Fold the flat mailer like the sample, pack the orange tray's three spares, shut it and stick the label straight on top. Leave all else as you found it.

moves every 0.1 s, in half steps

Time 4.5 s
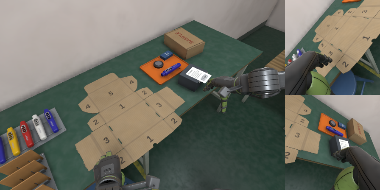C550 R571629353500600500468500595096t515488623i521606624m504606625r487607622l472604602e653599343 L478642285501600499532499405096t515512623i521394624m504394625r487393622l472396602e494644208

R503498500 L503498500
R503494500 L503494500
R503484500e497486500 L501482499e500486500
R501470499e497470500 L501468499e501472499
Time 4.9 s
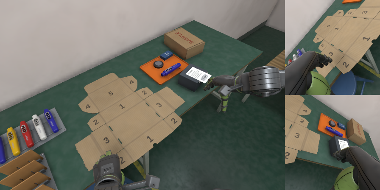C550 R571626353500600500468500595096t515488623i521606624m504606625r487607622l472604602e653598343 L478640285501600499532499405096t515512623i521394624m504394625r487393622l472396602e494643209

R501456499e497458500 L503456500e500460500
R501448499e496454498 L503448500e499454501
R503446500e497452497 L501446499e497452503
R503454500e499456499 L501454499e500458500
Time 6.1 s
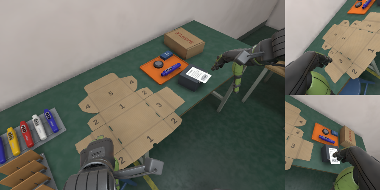C550 R571598353500600500468500595096t515488623i521606624m504606625r487607622l472604602e653570343 L478612285501600499532499405096t515512623i521394624m504394625r487393622l472396602e493615209

R501474499e499470501 L501472499e507472499
L503486500
hold
R504498499
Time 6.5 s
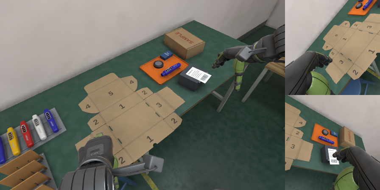C550 R571597353500600500468500595096t515488623i521606624m504606625r487607622l472604602e653566343 L478610285501600499532499405096t515512623i521394624m504394625r487393622l472396602e494612208

hold
hold
hold
B504505504
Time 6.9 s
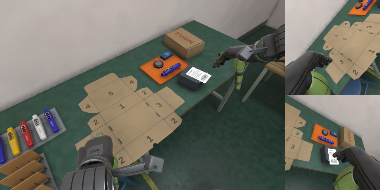C550 R571596353500600500468500595096t515488623i521606624m504606625r487607622l472604602e653566343 L478610285501600499532499405096t515512623i521394624m504394625r487393622l472396602e494612208

B513514511
B522524519
B530533525
B536541530
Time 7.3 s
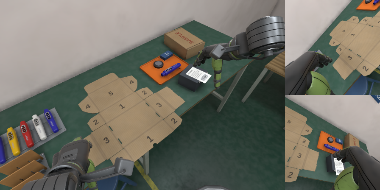C550 R554596355499600500463500593096t515488623i521606624m504606625r487607622l472604602e636566350 L466609283500600499537499407096t515512623i521394624m504394625r487393622l472396602e484612207

B539545533
B539546535
B538543533
B534538530
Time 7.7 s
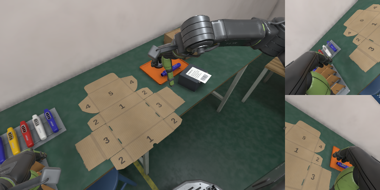C550 R517596358500600500454500589096t515488623i521606624m504606625r487607622l472604602e600566360 L436610277501600499546499411096t515512623i521394624m504394625r487393622l472396602e464612203

B528532524
B519522517
B510512509
hold
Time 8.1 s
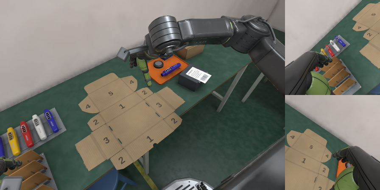C550 R498596357500600500449500586096t515488623i521606624m504606625r487607622l472604602e581566365 L421610272501600499551499414096t515512623i521394624m504394625r487393622l472396602e453612200

hold
hold
hold
hold
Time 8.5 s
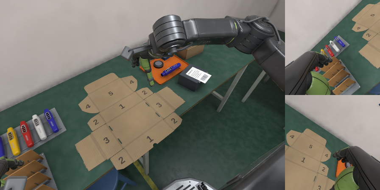C550 R499596357500600500449500586096t515488623i521606624m504606625r487607622l472604602e581566365 L423609272501600499551499414096t515512623i521394624m504394625r487393622l472396602e454612200

hold
hold
hold
R504498499 L504496499
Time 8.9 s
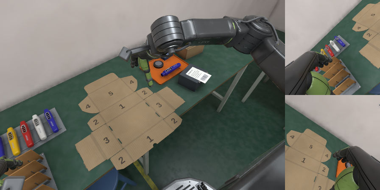C550 R499596357500600500449500586096t515488623i521606624m504606625r487607622l472604602e581566365 L422610272501600499551499414096t515512623i521394624m504394625r487393622l472396602e453612200

R501500499499500501500
R497502494494500503500
R495504488487502506500e500500500
R494506481483504511500e504500502
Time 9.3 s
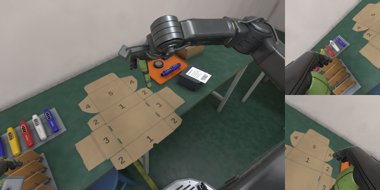C550 R497597356498600495449503586096t515488623i521606624m504606625r487607622l472604602e581567365 L422610272501600499551499414096t515512623i521394624m504394625r487393622l472396602e453612200

R491508476475506514500e506504503
R487510468467508517500e507508505
R485508463460510518500e511510506
R482504457452512519500e510506505
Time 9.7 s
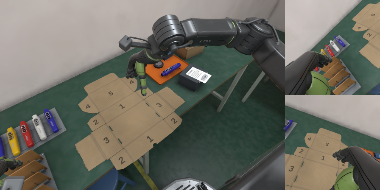C550 R493599347483593468454521586096t515488623i521606624m504606625r487607622l472604602e583568366 L422610272501600499551499414096t515512623i521394624m504394625r487393622l472396602e453612200

R480498451444518522500e514508506
R480488448437522523500e515514508
R478478447428526522500e518512508
R478468449421532521500e521510508
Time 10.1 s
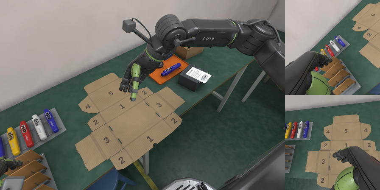C550 R487595334461563433462555574096t515488623i521606624m504606625r487607622l472604602e587570367 L422610272501600499551499414096t515512623i521394624m504394625r487393622l472396602e453612200

R478454458414536519500e521516508
R479440468404540517500e525520510
R480428481396542514500e524516508
R483420494392540509500e527520508
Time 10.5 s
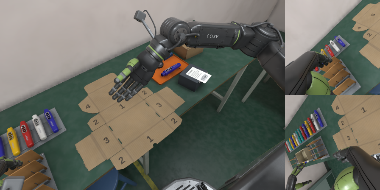C550 R480579328434502425471591528096t515488623i521606624m504606625r487607622l472604602e592573369 L422610272501600499551499414096t515512623i521394624m504394625r487393622l472396602e453612200

R490416507388538508500e527526508
R495414518386534506500e528526507
R503420527385528505500e527528505 Le500504500
R511430536385524502500e527532505
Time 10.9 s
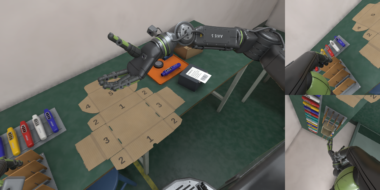C550 R479562333421453460467587464096t515488623i521606624m504606625r487607622l472604602e598579371 L422610272501600499551499414096t515512623i521394624m504394625r487393622l472396602e454612200

R516440547388524499500e525532504
R520460558388524496500e527534503
R522484569387522492500e525536501
R523508576387524489500e527536500
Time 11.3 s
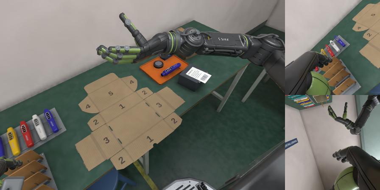C550 R482553350417451528456525414096t515488623i521606624m504606625r487607622l472604602e605585371 L422610272501600499551499414096t515512623i521394624m504394625r487393622l472396602e453612200

R525536575387524484500e526536498
R528560569391524478500
R534584564392526474500
R541600557394530470500e529530496
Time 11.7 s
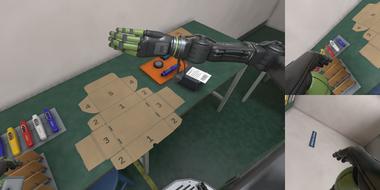C550 R489570367423507563439465429096t515488623i521606624m504606625r487607622l472604602e611592371 L422610272501600499551499414096t515512623i521394624m504394625r487393622l472396602e454612200

R552608550398536469500e531530496
R560608542405538470500e527524494
R568598538414542471500e529518496
R575590535423544472500e524514494
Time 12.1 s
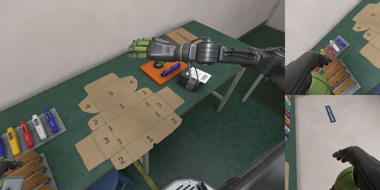C550 R503596376450566556415449484096t515488623i521606624m504606625r487607622l472604602e618597370 L422610272501600499551499414096t515512623i521394624m504394625r487393622l472396602e453612200

R578582526432546473500e523512495
R581576518438546473500e523510495
R580568508442544475500e519514494
R582560501447542475500e519512494
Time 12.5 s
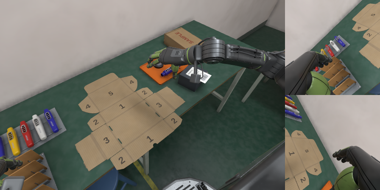C550 R518612378476591533410467528096t515488623i521606624m504606625r487607622l472604602e623600368 L422610272501600499551499414096t515512623i521394624m504394625r487393622l472396602e453612200

R580552492454538474500e517508495
R576544488461536476500e514508495
R569536486466532477500e516504496
R564530484470528479500e513504496
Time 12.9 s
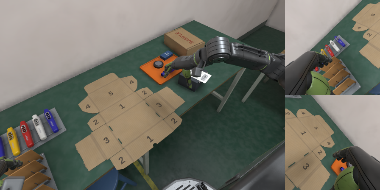C550 R537624374501600502420499560096t515488623i521606624m504606625r487607622l472604602e628602367 L422610272501600499551499414096t515512623i521394624m504394625r487393622l472396602e453612200

R560524486475526479500e510504496
R553518484480522481500e507506496
R543512485484518485500
R536510489486514488500
